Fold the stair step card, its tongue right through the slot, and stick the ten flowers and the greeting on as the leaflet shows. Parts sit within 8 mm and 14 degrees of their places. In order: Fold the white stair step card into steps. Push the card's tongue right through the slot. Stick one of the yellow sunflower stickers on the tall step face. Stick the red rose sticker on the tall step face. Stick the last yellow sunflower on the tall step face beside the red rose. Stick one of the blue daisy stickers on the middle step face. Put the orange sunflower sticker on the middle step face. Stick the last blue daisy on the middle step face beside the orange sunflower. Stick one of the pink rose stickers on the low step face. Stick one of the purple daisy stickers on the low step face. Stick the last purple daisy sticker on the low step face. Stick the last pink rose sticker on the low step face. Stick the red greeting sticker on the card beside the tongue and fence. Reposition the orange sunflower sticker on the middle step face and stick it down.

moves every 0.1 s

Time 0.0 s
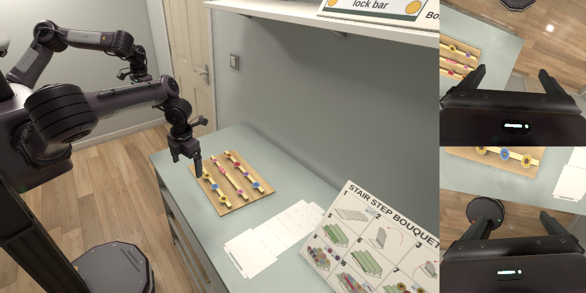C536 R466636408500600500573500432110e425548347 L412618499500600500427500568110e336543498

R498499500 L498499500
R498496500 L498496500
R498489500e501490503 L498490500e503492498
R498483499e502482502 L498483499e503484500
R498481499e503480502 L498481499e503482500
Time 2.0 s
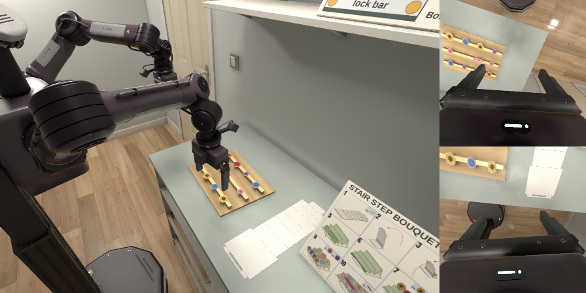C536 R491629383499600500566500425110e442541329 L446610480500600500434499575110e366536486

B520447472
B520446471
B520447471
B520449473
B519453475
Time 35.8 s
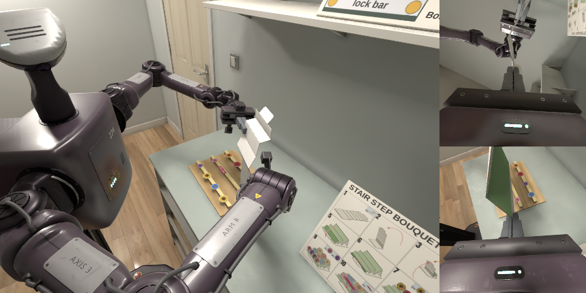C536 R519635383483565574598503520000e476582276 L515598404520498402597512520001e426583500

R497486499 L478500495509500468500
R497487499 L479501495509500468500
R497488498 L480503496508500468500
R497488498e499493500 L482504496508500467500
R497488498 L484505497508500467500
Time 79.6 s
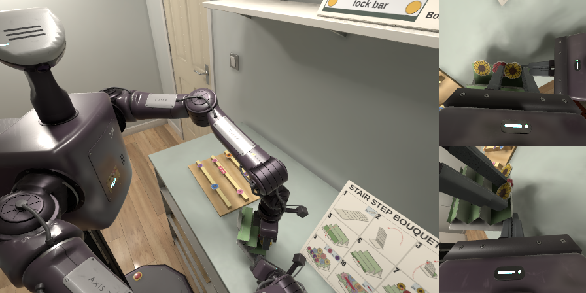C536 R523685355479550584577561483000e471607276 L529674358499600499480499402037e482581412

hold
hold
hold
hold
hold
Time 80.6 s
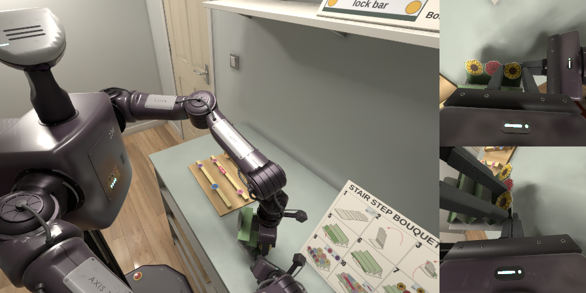C536 R523685355479550584577561483000e471607276 L528674356499600498479498402037e482581411

hold
L497501501500501500500
L494503501
L494505502501501500500
L496504502
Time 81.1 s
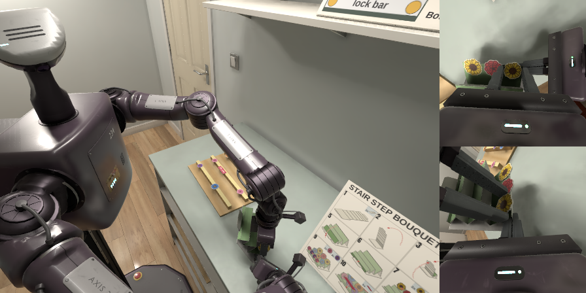C536 R523685355479550584577561483000e471607276 L527676357499600499478499402037e482582411

L498502501500500500507
hold
hold
hold
hold
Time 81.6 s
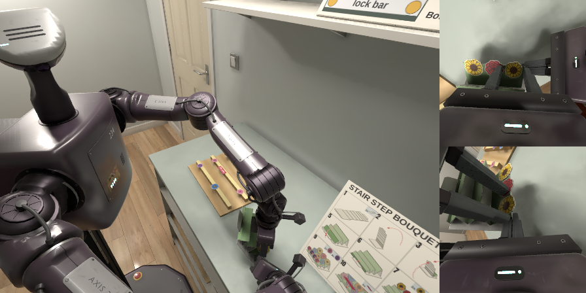C536 R523685355479550584577561483000e471607276 L527676357499600499478499402044e482582411

hold
L498499501
L498498502
L500497509
L503498519
L504501520
L501503511
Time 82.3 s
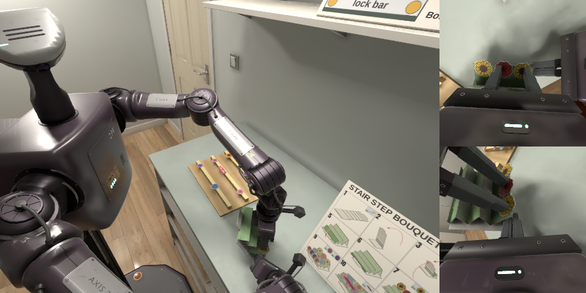C536 R523685355479550584577561483000e472607276 L529676363499600499478499402044e483581416

L499503503
hold
L499495504
L501484512500499500500
L506481527500497500500
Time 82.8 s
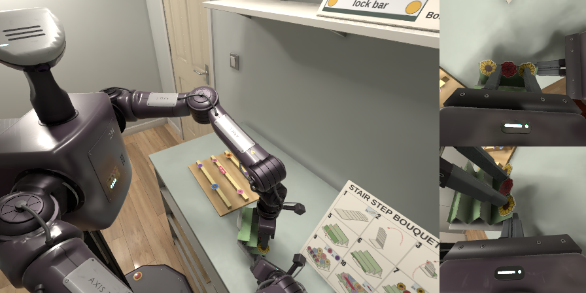C536 R523685355479550584577561483000e471607276 L529674365499600499479499402044e483580419

L510488545500496500500
L512495556500494500500
L511498559500492500500
L508500559500490500500
L504503559500486500500
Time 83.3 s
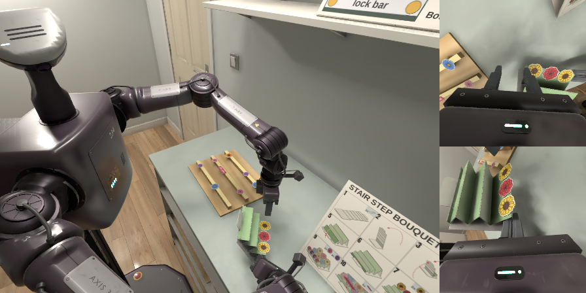C536 R523685355479550584577561483000e472607276 L535671394499600499492499400044e482577440

L499506559501482500500
L495509558501480500500e489503536
L493511557501478500500
L492510556501478500500
L493512549500480500500
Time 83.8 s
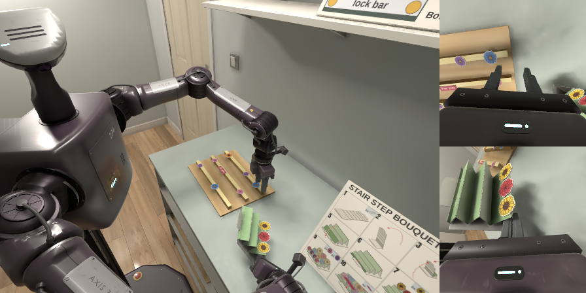C536 R523685355479550584577561483000e471607276 L533676425500600500530500405044e474579462

L494516539500484500500
L495514525501490500500
L498506511501496500500
L499501502500499500500
hold
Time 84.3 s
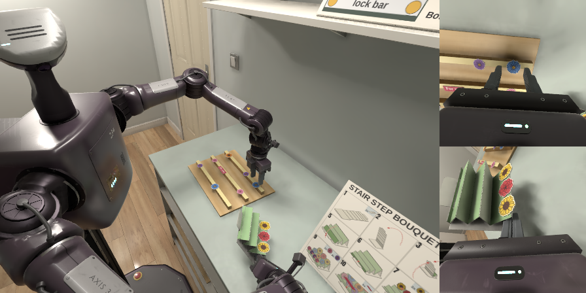C536 R523685356479550584577561483000e471607276 L532682438499600500546500411044e471583468

hold
hold
hold
L499498499
hold
L499499499
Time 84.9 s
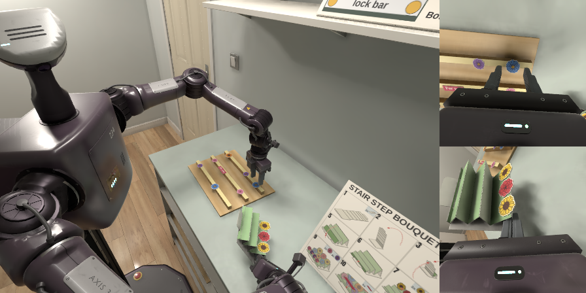C536 R523685355479550584577561483000e471607276 L532682437499600500546500411044e471583468

hold
hold
L497508499
L497515499500499499500
L497515499
L498510500
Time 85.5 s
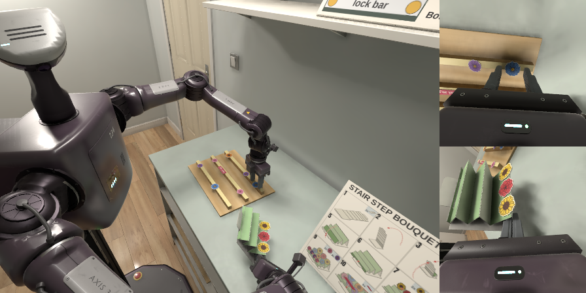C536 R523685355479550584577561483000e471607276 L532687437500600500547500412044e471585467

L499505500
L498502500
hold
L498501500500500500489
hold
hold
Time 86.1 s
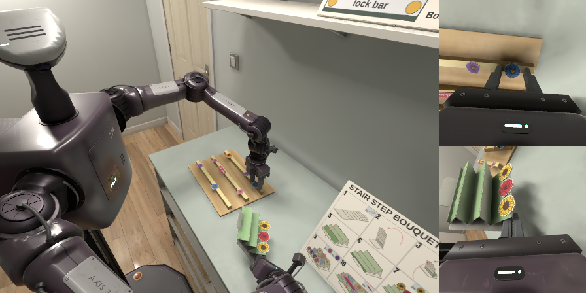C536 R523685355479550584577561483000e471607276 L532688437500600500547500411042e471586467

hold
hold
hold
L499493498
L499478496500502500500
L499468487500506500500
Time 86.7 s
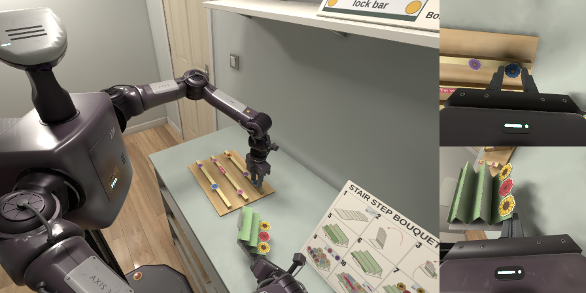C536 R523685356479550584577561483000e471607276 L532682435500600500544500410035e471584468

L498469473500511500500
L498474462500515500500e511485480
L498479459500517500500e512487477
L498482459500517500500e512491475
L498483459499517500500e511493475
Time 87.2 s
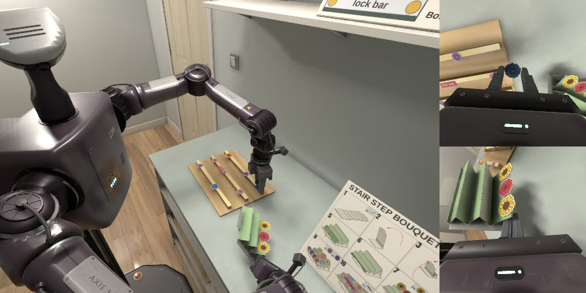C536 R523685355479550584577561483000e472607276 L531670414500600500516500401035e475576459

L497484457499517500500e511491471
L496485455499517499500
L493489452500517499500
L489494450500515500500
L487498453499512500500e507494465
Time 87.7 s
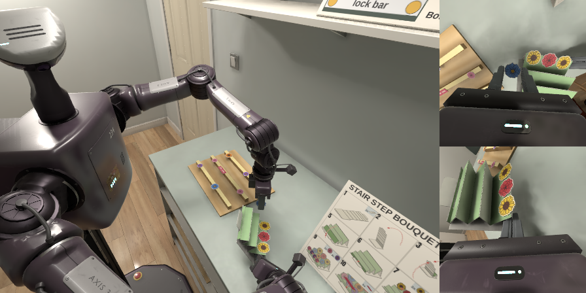C536 R523685355479550584577561483000e471607276 L528665388500600499485499401035e480572444

L487503460499508500500e504493469
L489503473500505499500e503499477
L494501489
L498499499499500500500
hold
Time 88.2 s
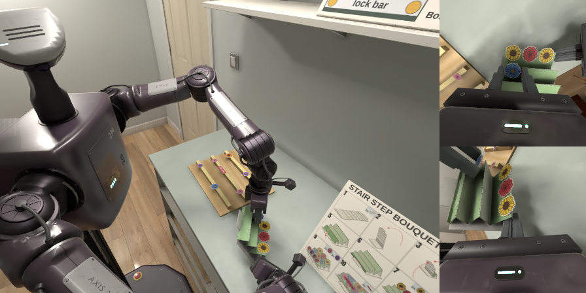C536 R523685355479550584577561483000e471607276 L525666378501600499479499402035e482571435

L499500502
hold
hold
hold
L498500502
hold
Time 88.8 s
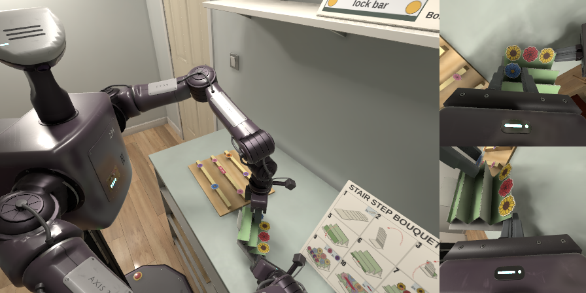C536 R523685355479550584577561483000e471607276 L525666378501600499479499402035e482571435

hold
L499499501
L499500501
L497502501501500501500
L495505502
L496505501
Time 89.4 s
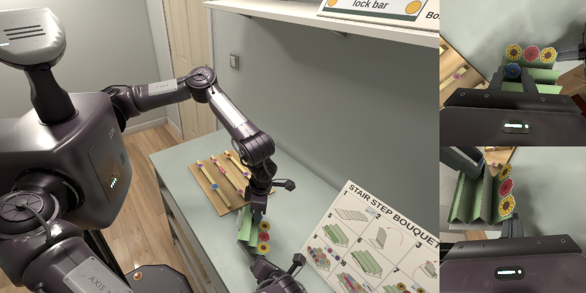C536 R523685355479550584577561483000e471607276 L524667379500600500479499402035e482571435

L497504501500500500507
hold
hold
hold
hold
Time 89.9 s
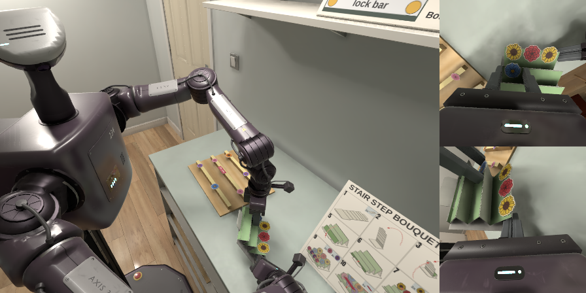C536 R523685355479550584577561483000e472607276 L524668378500600500479500402042e482572435

hold
L499499502
L499497503
L500495505
L502496513
L503499520
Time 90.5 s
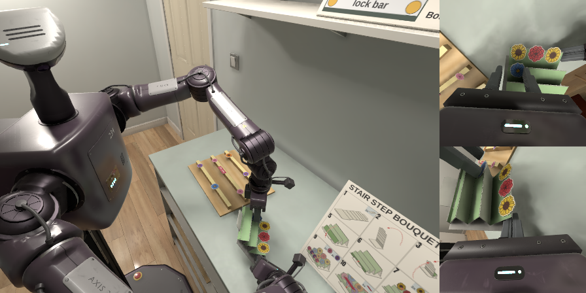C536 R523685355479550584577561483000e472607276 L525667382500600500479500402042e482571437

L502503516
L500505507
hold
L499499501500500500504
L501488508500498500500
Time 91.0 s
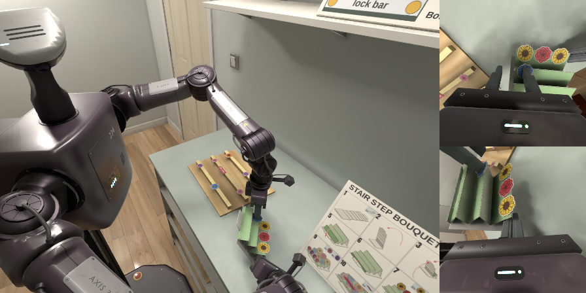C536 R523685355479551584577561482000e472607276 L526668385500600499479499402042e481572439

L503479519500496500500
L503483538500492500500
L502494555500488500500
L495503562500488500500
L487508562500489500500
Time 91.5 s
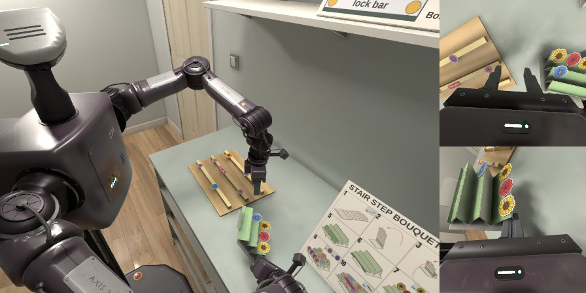C536 R523685355479550584577561483000e472607276 L526664411500600499497499400046e475569456

L484510561501489500500e479504541
L483510560501489500500e477503537
L482510559500489500500e474505536
L482511560500489500500e473507533
L483510560500489500500
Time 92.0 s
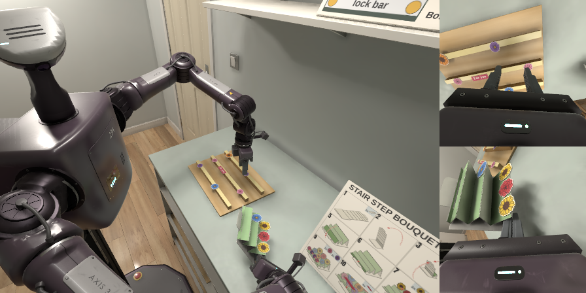C536 R523685355479550584577561483000e471607276 L517670444500600500519500402046e460571479

L483510560501489500500
L483511560501489500500
L483511560501489500500
L483510559500489500500
L483511557500490500500
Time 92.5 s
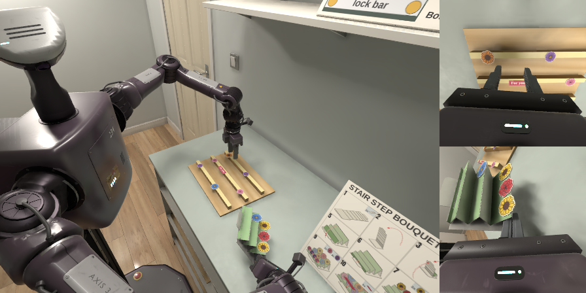C536 R523685356479551584577561482000e472607276 L507676478500600500539500408046e442577493

L486514548501492500500
L490515535501493500500
L494510518
hold
hold
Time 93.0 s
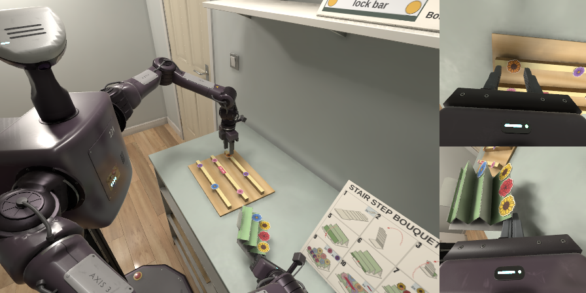C536 R523685356479551584577561482000e472607276 L504682491500600500546500411046e437580496

L499498499
L499500499
L499507498
L499514496
L499514497
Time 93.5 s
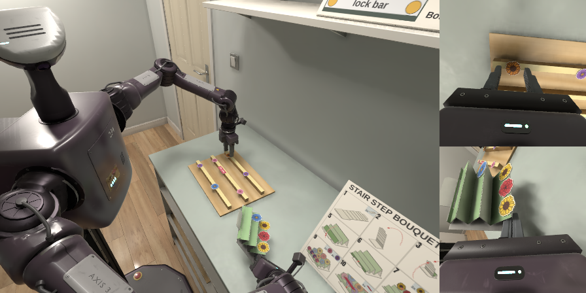C536 R523685356479551584577561482000e472607276 L504686490500600500546500411046e438581495

L499510498
L498504499e502508500
L498501499500500499488
hold
hold
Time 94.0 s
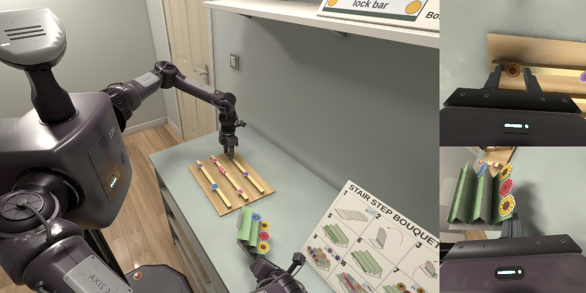C536 R523685356479551584577561482000e472607276 L504688490500600500546500411041e438583496

hold
L499500499
L499500499500500500497
L499497498
L500484495500500500496
L502471490500501500509
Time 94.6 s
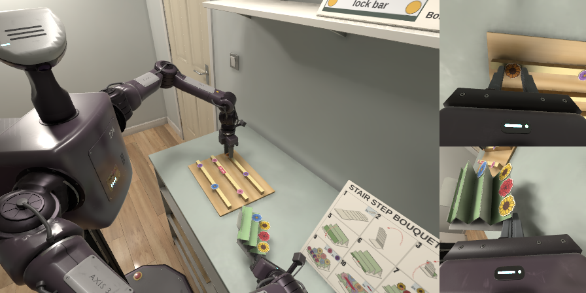C536 R523685356479551584577561482000e472607276 L504686489500600500546500411034e437583496

L507471473500505500500
L511478455500508500500
L514484445500510501500
L516488443500510501500
L516490442500510500500e535493478
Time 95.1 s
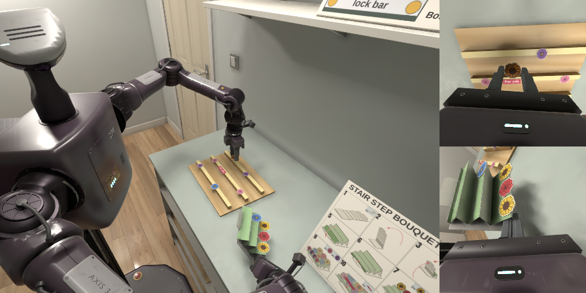C536 R523685356479551584577561482000e472607276 L511674466500600500533500405035e446579491

L515490443500511500500e534493476
L514489443499511500500e534493472
L514489443499510500500
L515488442500510499500e533492465
L515490443500510500500e532487460
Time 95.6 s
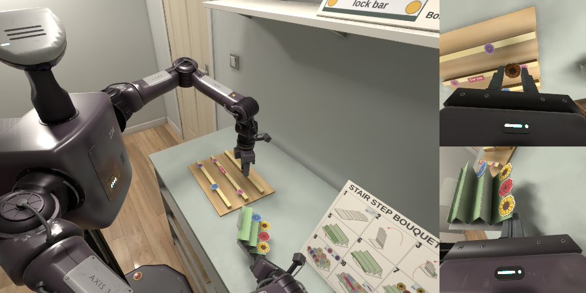C536 R523685356479551584577561482000e472607276 L520669434500600500513500401035e464575476

L516489443499510500500e530488456
L515489443499511500500
L513490443500511500500
L510492443500510499500
L505494444500509499500
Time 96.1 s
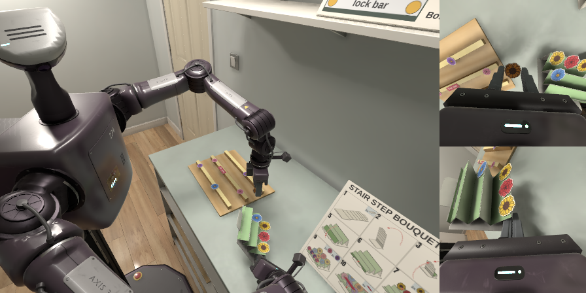C536 R523685355479550584577561483000e471607276 L529664402500600500493500400035e478571452

L499497445499508500500
L492501447499506500500e508498458
L487503450500505500500e505496458
L486503456500505499500e503499463
L486504464499504499500
